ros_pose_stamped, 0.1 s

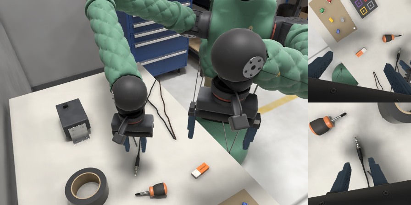R 878 -276 87, 0 0 -100, 21 -98 0, 38. L 916 -52 241, 0 0 -100, 0 -100 0, 110. Camera 1286 -86 640, -73 -23 -65, -28 96 -2
right_pose: {position: {x: 0.8778, y: -0.2759, z: 0.0873}, orientation: {x: -0.995, y: -0.105, z: -0.002, w: 0.001}}
right_gripper: {position: 0.0380}
left_pose: {position: {x: 0.9161, y: -0.0523, z: 0.2412}, orientation: {x: -1.000, y: 0.000, z: 0.001, w: 0.001}}
left_gripper: {position: 0.1100}

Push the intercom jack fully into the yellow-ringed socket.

right_pose: {position: {x: 0.8771, y: -0.2756, z: 0.0833}, orientation: {x: -0.995, y: -0.105, z: -0.001, w: -0.003}}
right_gripper: {position: 0.0220}
left_pose: {position: {x: 0.9163, y: -0.0521, z: 0.2411}, orientation: {x: -1.000, y: 0.000, z: 0.000, w: 0.001}}
